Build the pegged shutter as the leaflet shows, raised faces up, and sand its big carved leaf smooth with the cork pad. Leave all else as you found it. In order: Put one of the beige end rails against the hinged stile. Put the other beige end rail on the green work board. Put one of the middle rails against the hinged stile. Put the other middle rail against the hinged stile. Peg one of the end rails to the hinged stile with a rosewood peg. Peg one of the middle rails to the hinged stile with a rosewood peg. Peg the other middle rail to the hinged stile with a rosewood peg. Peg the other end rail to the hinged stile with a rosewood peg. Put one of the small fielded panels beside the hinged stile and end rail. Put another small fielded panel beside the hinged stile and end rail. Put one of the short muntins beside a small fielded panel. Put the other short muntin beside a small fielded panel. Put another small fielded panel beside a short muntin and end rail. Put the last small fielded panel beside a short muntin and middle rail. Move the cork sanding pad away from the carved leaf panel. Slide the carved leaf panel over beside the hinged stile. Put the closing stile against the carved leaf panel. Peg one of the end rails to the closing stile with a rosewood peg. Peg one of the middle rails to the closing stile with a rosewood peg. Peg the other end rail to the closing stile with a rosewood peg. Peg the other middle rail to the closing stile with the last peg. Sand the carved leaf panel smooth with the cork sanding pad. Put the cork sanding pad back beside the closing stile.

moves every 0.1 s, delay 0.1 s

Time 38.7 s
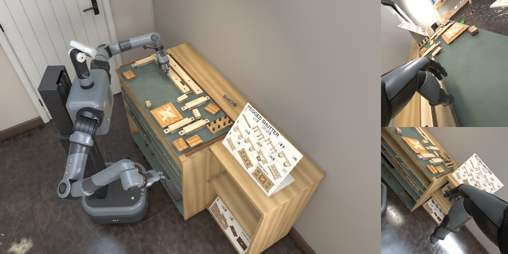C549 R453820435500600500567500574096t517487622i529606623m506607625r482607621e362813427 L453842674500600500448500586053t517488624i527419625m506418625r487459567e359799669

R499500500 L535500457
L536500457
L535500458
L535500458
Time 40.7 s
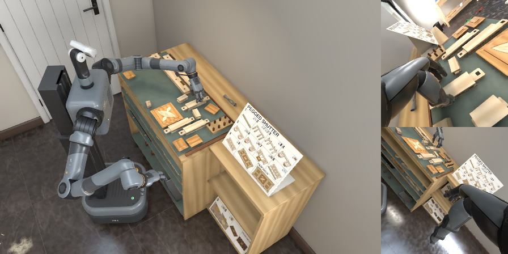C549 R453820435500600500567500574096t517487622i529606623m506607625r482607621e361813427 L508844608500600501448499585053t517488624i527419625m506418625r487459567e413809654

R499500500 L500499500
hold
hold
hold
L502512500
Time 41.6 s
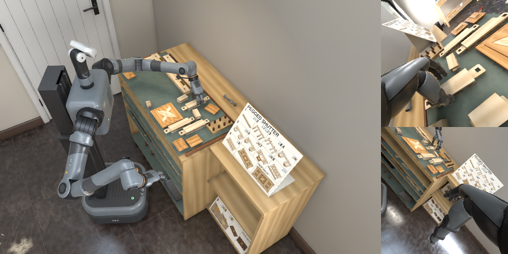C549 R453820435500600500567500574096t517487622i529606623m506607625r482607621e361813427 L509851608500600500448500585053t517488624i527419625m506418625r487459567e413811652

L500510501
L500505501
L500502500
hold
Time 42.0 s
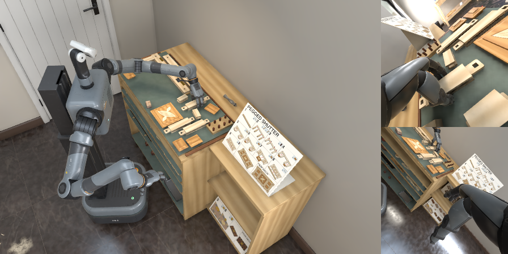C549 R453820435500600500567500574096t517487622i529606623m506607625r482607621e361813427 L509856609500600500448500585053t517488624i527419625m506418625r487459567e413813652

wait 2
Lt500495500i500505500m500505500
hold
Lt500495500i500505500m500505500
Lt500496500i500505500m500505500
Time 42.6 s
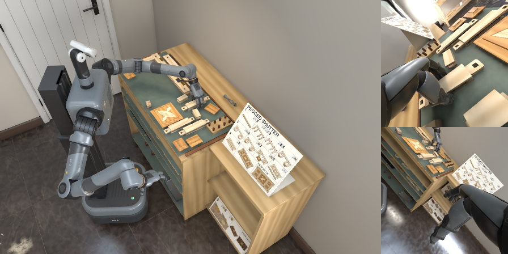C549 R453820435500600500567500574096t517487622i529606623m506607625r482607621e361813427 L509856608500600500448500585046t517485624i526422625m506422625r487459567e412813652

Lt500496500i500505500m500505500
Lt500501500i500505500m500505500
Lt501491499m500503499r500500499
Lt501480496i499507499m500507498r500500497
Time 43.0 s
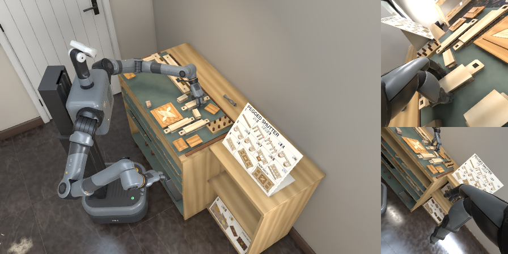C549 R453820435500600500567500574096t517487622i529606623m506607625r482607621e361813427 L509856608500600500448500585041t517484624i526427625m506427625r487459567e412813652

L500500501t502471492i499510497m500510496
Lt502474493i499511497r500500497
L500500500t503474493i499515496m500514495r500500497
Li499516497m500515496r500500497
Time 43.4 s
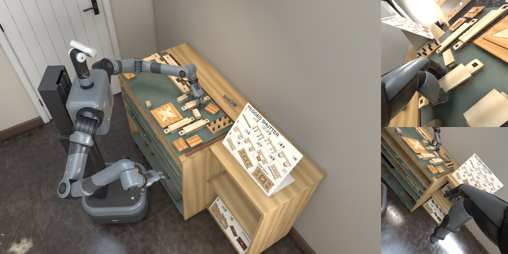C549 R453820435500600500567500574096t517487622i529606623m506607625r482607621e361813427 L509856609500600500448500585037t516479623i526426625m506426624r487459563e412813652

L500495499r500500497
L500488499
L496478501r500499497
L489468503
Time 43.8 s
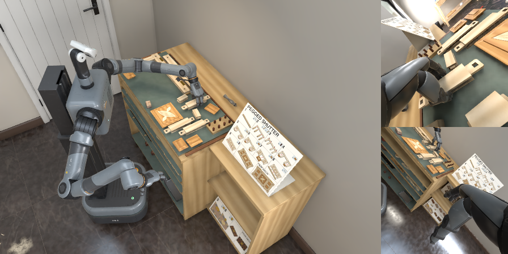C549 R453820435500600500567500574096t517487622i529606623m506607625r482607621e361813427 L509853608500600500448500585037t517480623i526427625m506426625r487459560e413812652

L477470507e483487519
L463484513r500499498
L453496516
L451500516
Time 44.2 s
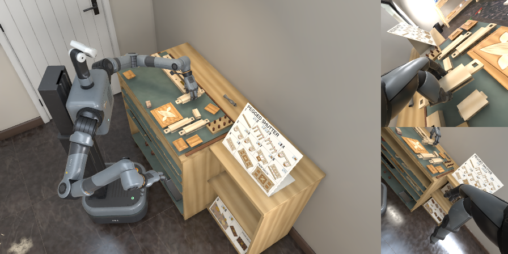C549 R453820435500600500567500574096t517487622i529606623m506607625r482607621e361813427 L497843612501600500448500585037t517480623i526427625m506426625r487458557e405808659

L451501515
L452501514500501501500
L452500515
L452500515
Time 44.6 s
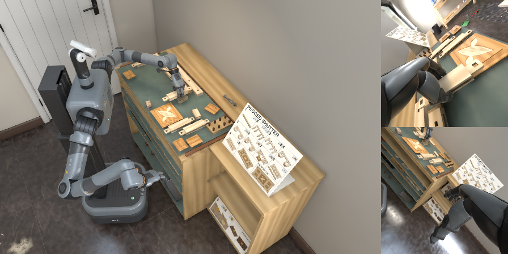C549 R453820435500600500567500574096t517487622i529606623m506607625r482607621e361813427 L476843619501600500448501585037t517480623i526427625m506426625r486458556e384804668

L460506513
L475515508501500501500
L489517504
L497510501500500501500
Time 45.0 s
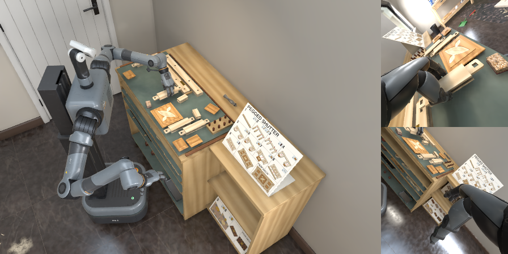C549 R452820435500600500567500574096t517487622i529606623m506607625r482607621e361813427 L461847623501600501448500585037t517480623i526427625m506426625r486458556e367801670

hold
hold
hold
R500500500 L499499501
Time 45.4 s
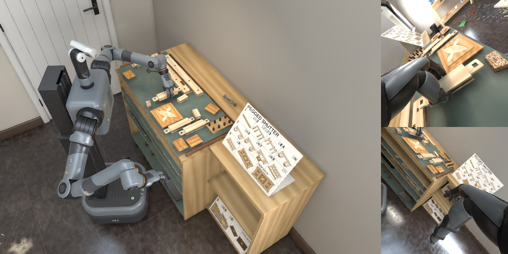C549 R453820435500600500567500574096t517487622i529606623m506607625r482607621e361813427 L461848623500600500448500585037t517480623i526427625m506426625r486458556e366801670

hold
L500500500
hold
hold
L499511501498500499500
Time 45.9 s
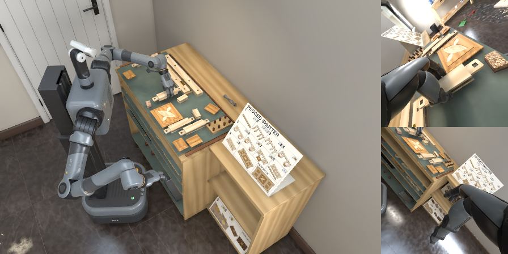C549 R453820435500600500567500574096t517487622i529606623m506607625r482607621e361813427 L461848623500600500448500585037t517480623i526427625m506426625r486458556e366801670

L499521501496500498500
L500519501497500498500
L501512501
L503505501
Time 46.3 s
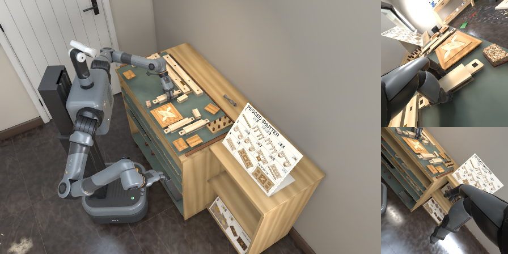C549 R453820435500600500567500574096t517487622i529606623m506607625r482607621e361813427 L461855624502600497448504585037t517480623i526427625m506426625r486458556e364805668

L505500502
L507500504
R500500500 L508500505
L511500506
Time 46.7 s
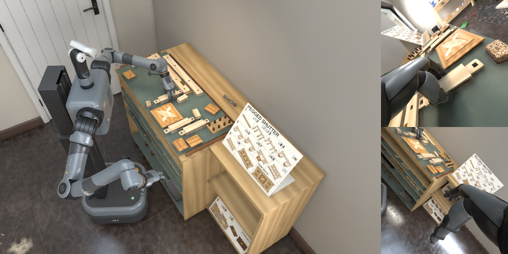C549 R453820435500600500567500574096t517487622i529606623m506607625r482607621e361813427 L463856625502600497448504585037t517480623i526427625m506427625r486458556e365805668

L514500508
L515500510
L514500509
L509500506
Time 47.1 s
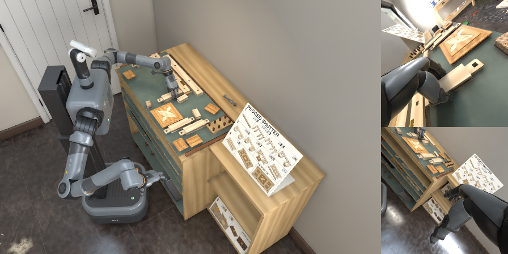C549 R453820435500600500567500574096t517487622i529606623m506607625r482607621e361813427 L469856628502600497448504585037t517480623i526427625m506427625r486458556e370806668

L503500502
hold
hold
hold
hold
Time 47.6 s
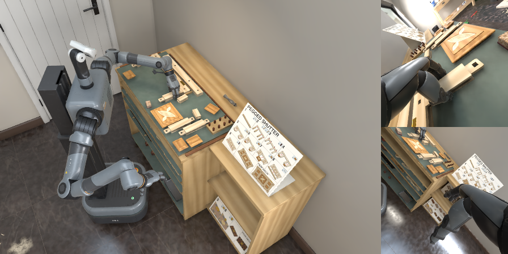C549 R452820435500600500567500574096t517487622i529606623m506607625r482607621e361813427 L470856629502600497448504586038t517481623i526426625m506426625r486458556e372807668

hold
Lt501487498i499508499m500507498
Lt500499500i500501500m500501500
Lt500501500i500499500m500499500
L501501501t500501500i500498500m500498500
L501501501t500501500i500498500m500498500
Lt500502500i500498500m500498500
L499500500t500507500i501494500m500493500r500501504
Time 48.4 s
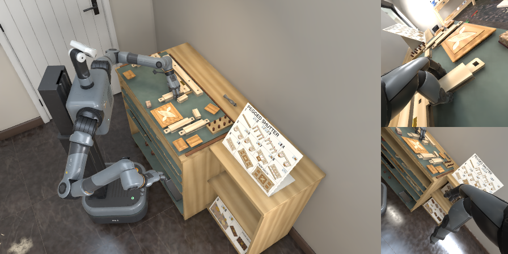C549 R453820435500600500567500574096t517487622i529606623m506607625r482607621e361813427 L471856629502600497448504585042t517483624i526424625m506424625r486458556e372807668

Lt499506500m500494500r500502506
L500500500t499504500r500502508
Lt500501500m500499500
Lr500500504
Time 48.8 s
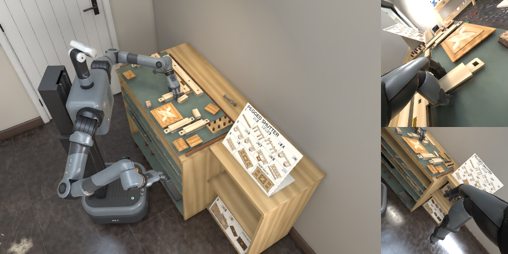C549 R453820435500600500567500574096t517487622i529606623m506607625r482607621e361813427 L471856629502600497448504585054t517489624i527418625m506418625r487460564e372807668

Lt500499500
hold
Lr500500501
L500491500
L500476499
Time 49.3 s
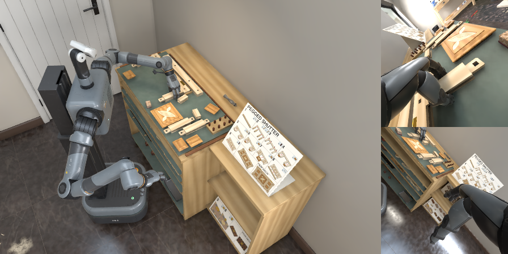C549 R453820435500600500567500574096t517487622i529606623m506607625r482607621e361813427 L471856629502600497448504585053t517488624i527418625m506418625r487460567e372807668

L503467492
L510468480
L517478468
L521490460
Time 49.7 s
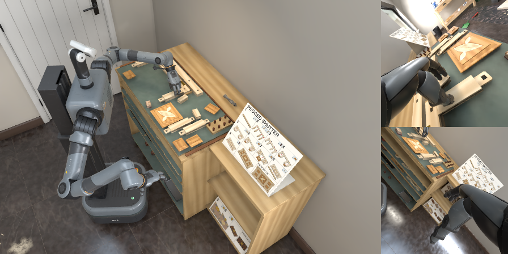C549 R452820435500600500567500574096t517487622i529606623m506607625r482607621e361813427 L473843624502600497448504585053t517488624i527418625m506418625r487460567e375803669

L523498456501500500500
L524500455
L523500455500499500500
L523500454500499500500
